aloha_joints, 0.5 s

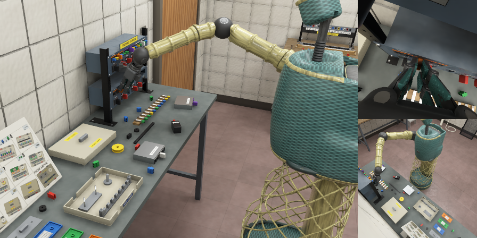R joints 110 15 58 71 -85 -56 56, 1005 -10 1056, 46 0 -89, 1 -100 0, 12. Torso joints 671. Base. Camera 83 1638 1851, 30 -83 -46, -93 -36 4
[1.928, 0.257, 1.015, 1.236, -1.486, -0.976, 0.972, 0.10, 0.671, 0.000, 0.000, 0.000]

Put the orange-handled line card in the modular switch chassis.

[1.920, 0.246, 1.010, 1.202, -1.489, -0.956, 0.954, 0.00, 0.671, 0.000, 0.000, 0.000]
